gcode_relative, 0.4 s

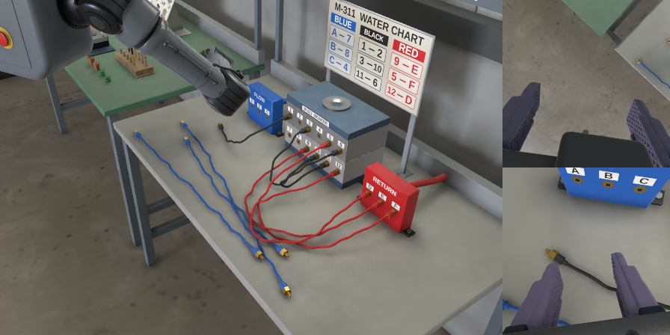R 555 -217 923, 51 -8 -86, -15 -99 0, 52. L 535 396 1439, 0 0 -100, 0 -100 0, 94. Base. Camera -764 -975 1771, 72 36 -59, 44 -90 -1

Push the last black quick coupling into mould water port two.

T1 G91 G1 X12.0 Y20.3 Z-26.0 A-1.0 B-8.3 C28.4 S52.2
